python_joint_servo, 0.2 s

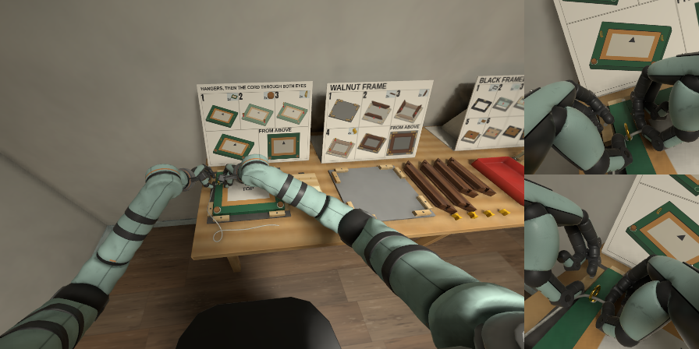R joints 53 15 -45 86 49 -71 84, 537 91 26, -7 49 -87, 99 14 0, 0, tips 15 33 91, 16 44 92, 5 37 59. L joints 30 28 -20 109 52 -84 83, 537 119 41, 9 -52 -85, -99 -17 0, 8, tips 15 -25 90, 15 -54 92, 6 -37 62. Torso joints 254. Base. Head -5 42. Camera 136 -6 518, 66 -7 -75, -9 -100 1
right.servo_j([0.930, 0.259, -0.791, 1.504, 0.853, -1.248, 1.470])
right.gripper.move(0.000)
right.move_thumb(0.015, 0.033, 0.091)
right.move_index(0.016, 0.044, 0.092)
right.move_middle(0.005, 0.037, 0.059)
left.servo_j([0.530, 0.488, -0.344, 1.900, 0.910, -1.460, 1.444])
left.gripper.move(0.008)
left.move_thumb(0.015, -0.025, 0.090)
left.move_index(0.015, -0.054, 0.092)
left.move_middle(0.006, -0.037, 0.062)
torso.move(0.254)
base.move(0.000, 0.000, 0.000)
head.move(-0.087, 0.732)

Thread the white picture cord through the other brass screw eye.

right.servo_j([0.914, 0.295, -0.780, 1.536, 0.874, -1.251, 1.458])
right.move_thumb(0.015, 0.036, 0.089)
right.move_index(0.016, 0.041, 0.091)
right.move_middle(0.005, 0.036, 0.059)
left.servo_j([0.547, 0.481, -0.346, 1.915, 0.920, -1.499, 1.474])
left.move_thumb(0.015, -0.024, 0.090)
left.move_middle(0.006, -0.037, 0.061)
